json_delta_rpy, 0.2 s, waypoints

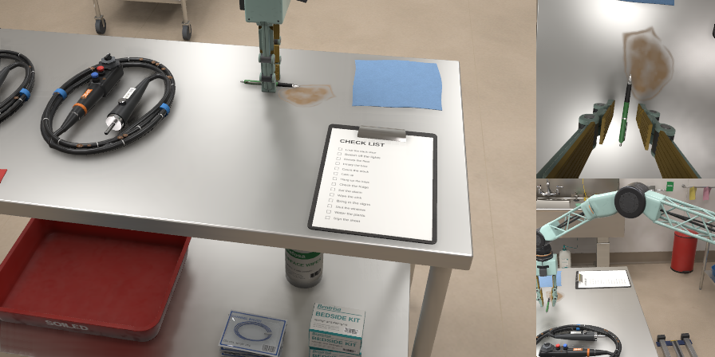R 973 -470 26, 0 0 -100, -100 -1 0, 44. Base. Camera -273 -725 821, 74 16 -66, 19 -98 -3

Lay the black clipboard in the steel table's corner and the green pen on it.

{"arm": {"position": {"x": 0.0, "y": 0.0, "z": -4.0}, "rotation": {"roll": 0.4, "pitch": -0.4, "yaw": 0.4}, "grip": 0.02}, "base": {"forward": 0.0, "left": -0.1, "turn_left": 0.0}}
